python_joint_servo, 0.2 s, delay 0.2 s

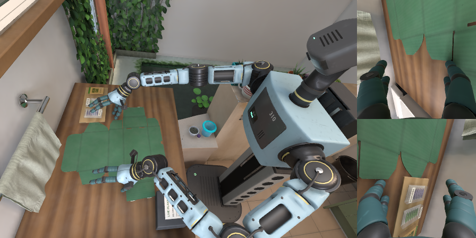R joints 71 12 -67 24 86 -39 -30, 769 -160 60, 61 35 -71, 62 34 71, 112, tips 19 -68 130, 19 66 131, -19 66 131, -19 -67 130. L joints 61 37 -75 88 28 -61 64, 659 177 61, 71 4 -70, -70 -3 -71, 112, tips 19 65 132, 19 -66 131, -19 -66 131, -19 68 131. Torso joints 686. Base. Camera 521 400 743, -14 -63 -76, -98 1 18
right.servo_j([1.246, 0.204, -1.163, 0.416, 1.508, -0.689, -0.526])
right.gripper.move(0.112)
right.move_thumb(0.019, -0.068, 0.130)
right.move_index(0.019, 0.066, 0.131)
right.move_middle(-0.019, 0.066, 0.131)
right.move_ring(-0.019, -0.067, 0.130)
left.servo_j([1.071, 0.643, -1.310, 1.533, 0.483, -1.062, 1.109])
left.gripper.move(0.112)
left.move_thumb(0.019, 0.065, 0.132)
left.move_index(0.019, -0.066, 0.131)
left.move_middle(-0.019, -0.066, 0.131)
left.move_ring(-0.019, 0.068, 0.131)
torso.move(0.686)
base.move(0.000, 0.000, 0.000)

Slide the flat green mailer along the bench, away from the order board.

right.servo_j([1.230, 0.356, -1.261, 0.687, 1.430, -0.750, -0.315])
right.move_thumb(0.018, -0.069, 0.130)
right.move_ring(-0.019, -0.069, 0.130)
left.servo_j([1.040, 0.658, -1.302, 1.660, 0.471, -1.209, 1.208])
left.move_thumb(0.019, 0.071, 0.129)
left.move_ring(-0.019, 0.069, 0.130)
